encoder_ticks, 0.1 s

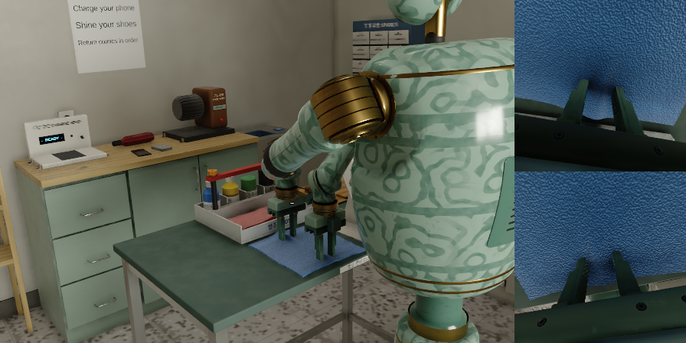R joints 85 0 -128 90 95 -61 113, 350 6 16, -1 0 -100, 0 -100 0, 32. L joints 65 -7 -85 36 89 -85 -110, 522 1 16, 1 0 -100, 1 100 0, 32. Torso joints 412. Base. Camera -555 856 610, 79 -55 -27, -58 -81 -5
3013,2052,588,3072,3132,1358,3332,32,2784,1967,1082,2455,3066,1082,797,32,412,0,0,2048

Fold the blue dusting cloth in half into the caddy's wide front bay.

3009,2052,586,3068,3130,1360,3329,29,2781,1963,1081,2445,3064,1088,789,29,412,0,0,2048
